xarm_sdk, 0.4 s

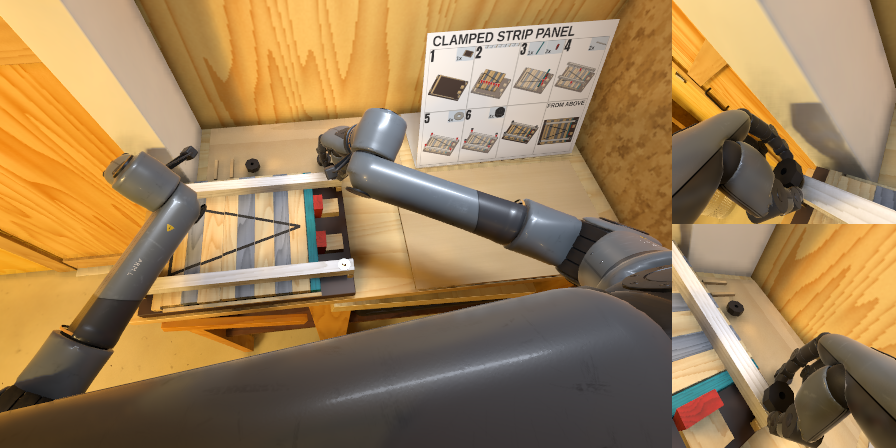R 535 -99 98, 0 2 -100, 95 33 1, 15, tips 15 25 123, 26 69 124, 6 44 71, -13 40 63. L 573 302 98, 19 11 -98, -68 -70 -21, 16, tips 18 -24 123, 26 -69 124, 6 -44 71, -13 -40 63. Base. Head -12 63. Camera 112 -13 679, 44 -9 -89, -21 -98 0
right.set_servo_cartesian([534.9, -99.4, 98.3, 179.6, -1.1, 109.0])
right.set_gripper_position(133)
right.move_thumb(15.0, 24.9, 122.7)
right.move_index(25.6, 69.3, 124.3)
right.move_middle(5.6, 43.5, 71.2)
right.move_ring(-13.2, 40.0, 62.9)
left.set_servo_cartesian([572.9, 302.0, 97.6, -167.8, -3.2, -44.8])
left.set_gripper_position(144)
left.move_thumb(17.7, -23.9, 123.1)
left.move_index(25.6, -69.3, 124.4)
left.move_middle(5.6, -44.0, 71.3)
left.move_ring(-13.2, -40.2, 63.1)
base.move(0.0, 0.0, 0.0)
head.move(-12.0, 63.2)

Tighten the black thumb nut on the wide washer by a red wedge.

right.set_servo_cartesian([532.7, -98.7, 99.2, 179.5, -0.5, 67.8])
right.set_gripper_position(2)
right.move_thumb(17.3, 32.2, 121.2)
right.move_index(24.6, 60.9, 122.4)
right.move_middle(5.6, 43.6, 66.8)
right.move_ring(-13.2, 40.5, 58.5)
left.set_servo_cartesian([574.7, 303.8, 98.2, -167.6, -3.6, -86.4])
left.set_gripper_position(14)
left.move_thumb(17.2, -32.5, 121.4)
left.move_index(24.5, -61.0, 122.5)
left.move_middle(5.6, -44.0, 67.2)
left.move_ring(-13.2, -40.2, 59.1)
head.move(-12.1, 63.0)
